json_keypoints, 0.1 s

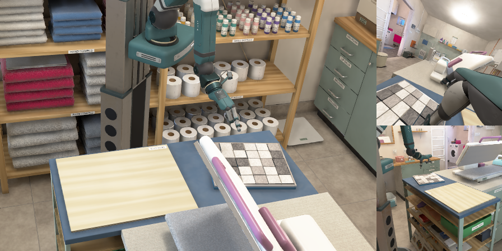R 493 -244 1039, 46 -1 -89, 58 -75 31, 71, tips 15 -12 123, 15 104 124, 6 43 74. Base. Camera 908 -1768 2099, -30 77 -57, 90 42 10
{"arm": {"points": [437.5, -242.7, 1145.0, 466.4, -210.1, 1024.3, 519.4, -278.1, 1052.9], "thumb": [15.0, -12.1, 123.0], "index": [14.9, 104.0, 124.3], "middle": [6.5, 43.5, 74.2]}, "base": [0.0, 0.0, 0.000]}

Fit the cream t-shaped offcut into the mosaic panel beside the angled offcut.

{"done": true}
